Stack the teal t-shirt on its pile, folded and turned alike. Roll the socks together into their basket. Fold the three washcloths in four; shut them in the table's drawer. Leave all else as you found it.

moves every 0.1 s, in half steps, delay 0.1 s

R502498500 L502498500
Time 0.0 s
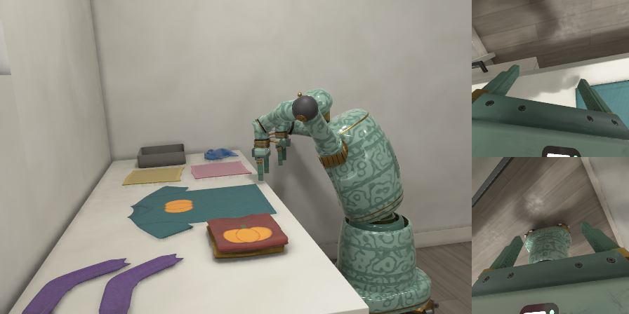C513 R553625763500600499527501596110e572590831 L522618671500600501474501404110e559541612

E510496
E535485
R500500500 E568471
E599458
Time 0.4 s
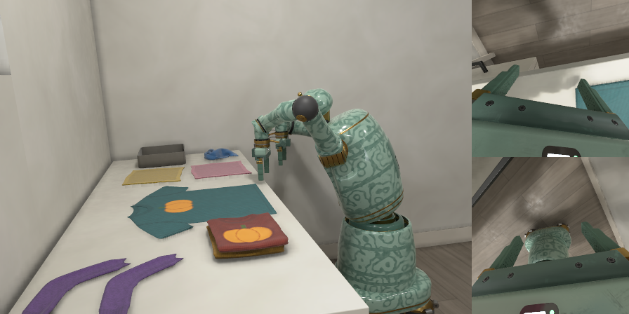C513 R553625763500600499527501596110e572590831 L522618671500600501474501404110e559541612

E615452
E614452
E593461
E559475
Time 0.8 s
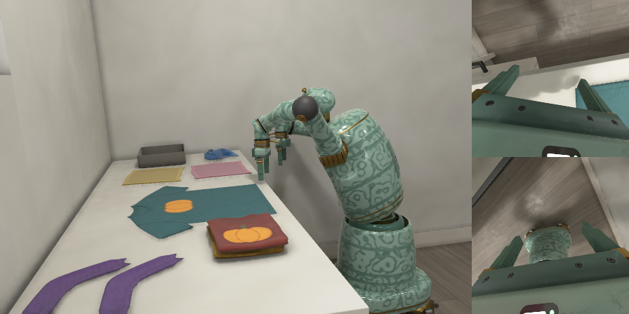C513 R552625763500600499527501596110e572590831 L522618671500600501474501404110e559541612

hold
hold
hold
hold
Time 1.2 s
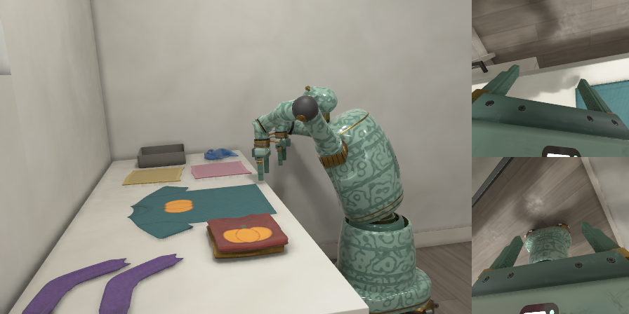C513 R552625763500600499527501596110e572590831 L522618671500600501474501404110e559541612

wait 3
R503494499e504488500 L500494500
R503484499e509472501 L503486499e509478508
R503476499e516460500 L504476500e515464511
R503468499e519452499 L503468499501500503500e516458512
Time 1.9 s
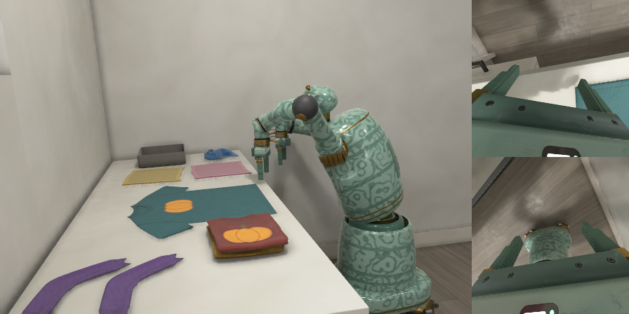C513 R553624763500600499527501596110e573587831 L522617671500600501474501404110e560539613

R503462499501500503500e523444497 L501462498e515452511
R502454501e525438496 L503454499e516446512
R502446501e525434496 L503446499e516444512
R502444501e525434493 L503444499e516446512
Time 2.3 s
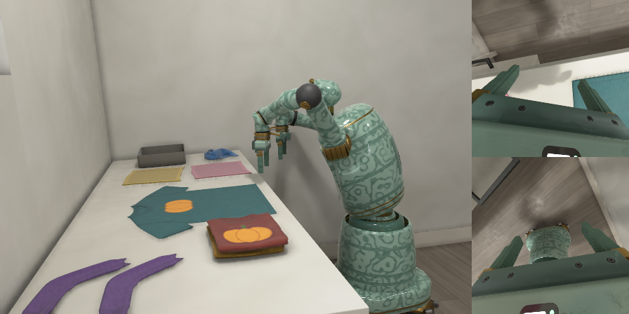C513 R553616763498600500527501596110e577576830 L522609671499600501473501404110e564529615

R503452499e522440494 L501452498e513450510
R503458499e522446494 L503458499e509454508
R502458501e520448493 L502458501e508454507
R502454501e520446493 L502452501e509452508
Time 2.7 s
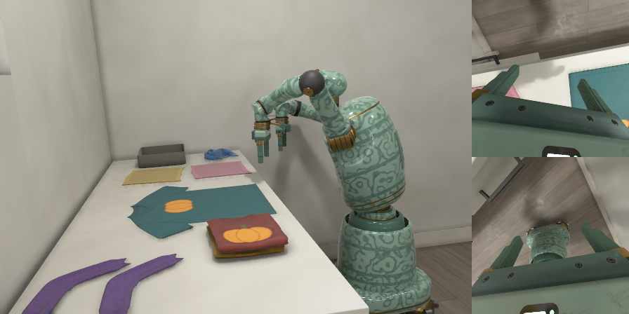C513 R553605763499600500527501596110e582562829 L523598670499600501474501404110e567518617

R502452501e520444493 L501452498e511452509
R501456498e518448492 L501456498e509456508
R500460500e517452491 L500460500e506458506
R500458500e518450492 L502456501e508456507
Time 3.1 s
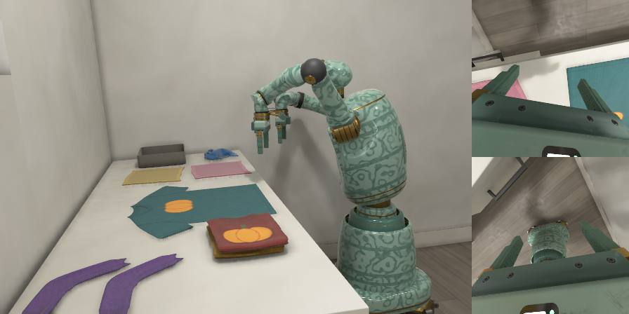C513 R553596763499600500527501596110e586551827 L523588670499600501473501404110e569508619

R502458501e518450492 L502456501e508456507
R503460499e517452491 L503460499e506458506
R500458500e517450491 L500458500e506458506
R500454500e517446491 L500454500e508456507
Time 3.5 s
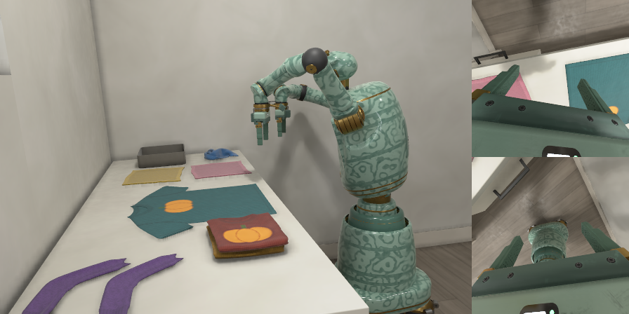C513 R553587763499600499527501596110e590541825 L523580671499600501473501404110e570499620

R502456501e515450490 L500456500e506458506
R502456501e514450492 L501456498e505460503
R500456500e515450490 L500456500e505460503
R500458500e512450491 L500458500e505462503
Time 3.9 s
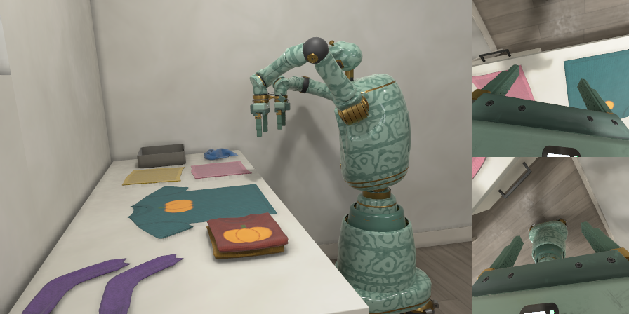C513 R553578763499600499527501596110e594529824 L523570670499600501474501404110e571490622

R502458501e512452491 L502458501e503464502
R500458500e512452491 L500458500e503464499
R500456500e512450491 L500456500e502462501
R500456500e512450491 L500456500e502464501
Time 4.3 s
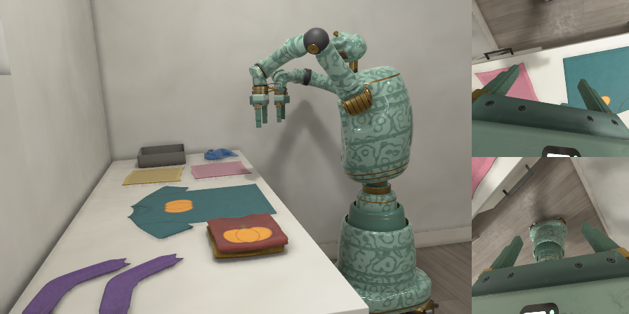C513 R553569763499600499527501596110e596519822 L522561671499600501473501404110e572482622

R502458501e510452490 L502458501e502466501
R500460500e509454492 L500460500e502468501
R500462500e509456492 L500462500500500500500e500468500
R502462501501500498500e509454492 L500462500e500466500
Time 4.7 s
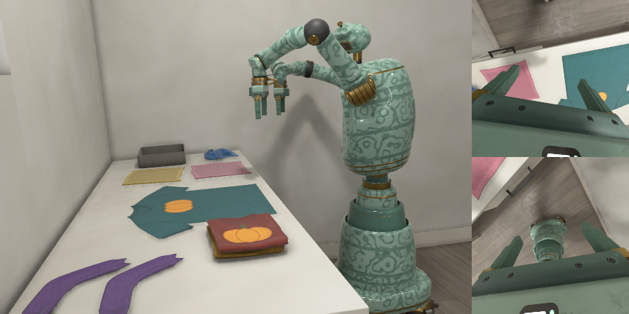C513 R553560763499600499527501596110e599509820 L522553671499600501474501404110e573475622

R502462501e509452492 L500462500500500500500e500466500
R500466500e509456492 L500466500e499466502
R500474500e506464494 L500474500e497472501
R500484500e505476496 L500484500e497484501
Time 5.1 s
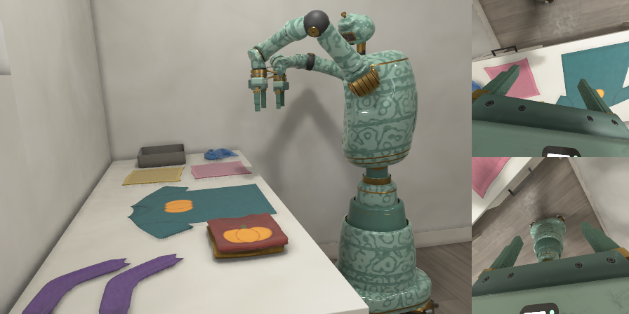C513 R553552763499600500526501596110e601499818 L522545671499600501474501404110e572468622

Re502486497 L500492500
hold
R500496500 L500496500500500500500
hold
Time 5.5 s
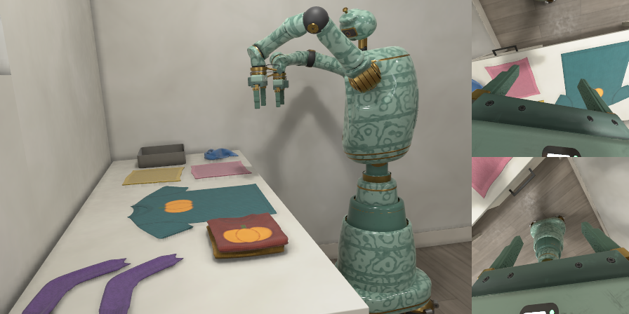C513 R552551763500600500526500596110e601496817 L522543671499600501474501404110e572466622

hold
hold
B501503502
B504508507
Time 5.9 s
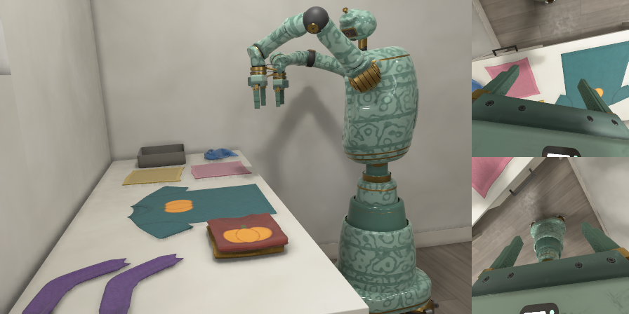C513 R553551763499600500526500596110e601496817 L522543671500600501474501404110e572466622

B508516513
B511525519
B514532524
B517538529
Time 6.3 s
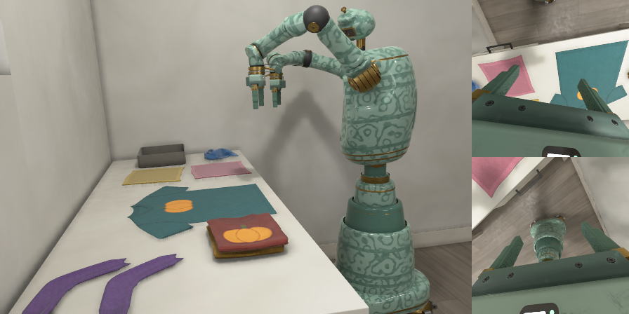C513 R546551755499600499523501597110e593496810 L519543661499600500477500403110e570466614

B519544533
B521549537
B522552540
B523554542
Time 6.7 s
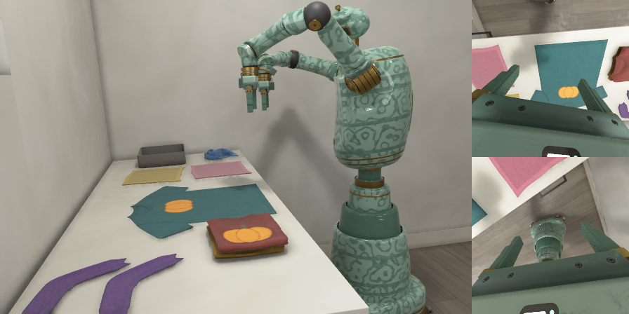C513 R530551729499600499514501599110e571496788 L511543633499600501486500401110e567466591

B523555542
B523554542
B523554541
B522551539
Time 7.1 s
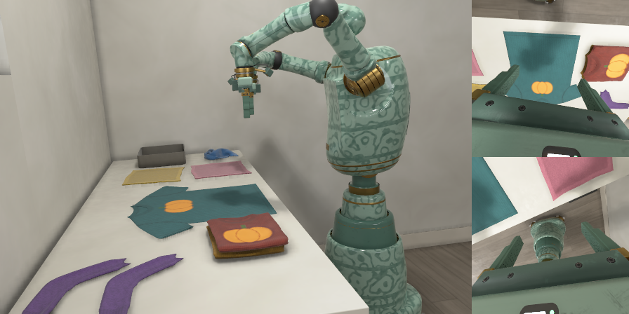C513 R512551692500600500501500600110e546496757 L506543595499600501499501400110e567466561

B520546535
B518541532
B515535527
B513529523
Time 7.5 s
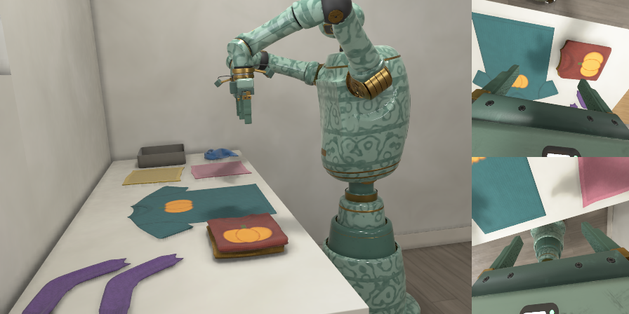C513 R501551660500600500491500600110e527496727 L505543562499600501509501400110e569466535

B509521516
B506514510
hold
hold
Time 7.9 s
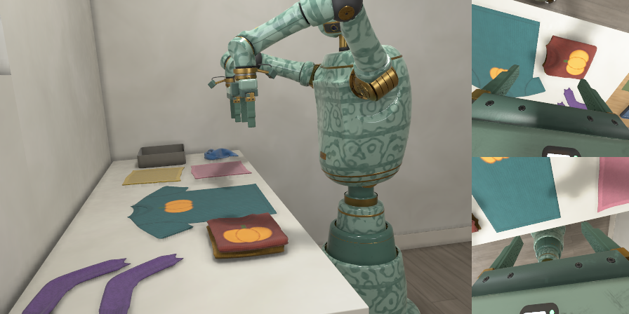C513 R497551643500600500485500599110e520496712 L506543546499600501515501401110e571466522

hold
R501504502 L501504502 B500500500
R500516497e497512500 L500518497e497514500
R499532498e493526500 L499534498e494530499
